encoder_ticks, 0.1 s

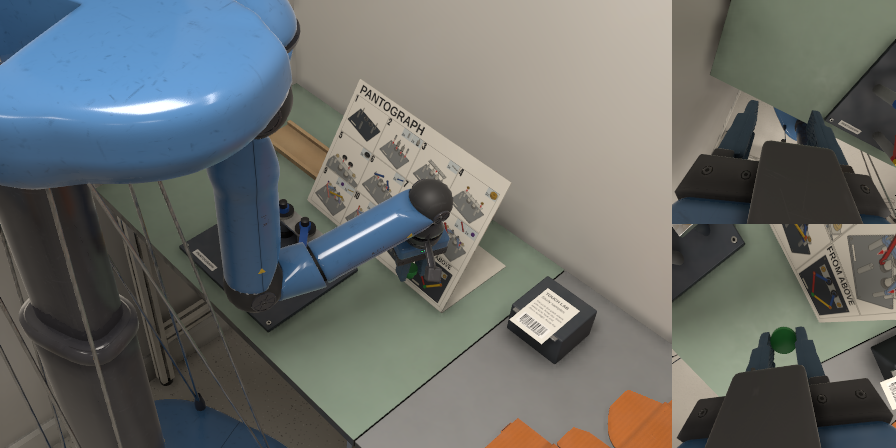R joints 38 -9 116 12 -106 -83, 343 -364 919, 13 15 -98, 75 -66 0, 28. L joints 8 -9 121 0 -112 -8, 368 254 943, 0 0 -100, -1 -100 0, 60. Torso joints 781. Base. Camera -679 -744 2146, 62 33 -72, 47 -88 0
2480,1949,3362,2185,844,1099,28,2135,1950,3423,2048,771,1957,60,781,0,0,2048

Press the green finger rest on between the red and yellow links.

2379,1891,3432,2180,872,1277,0,2136,1949,3423,2049,771,1956,60,781,0,0,2048
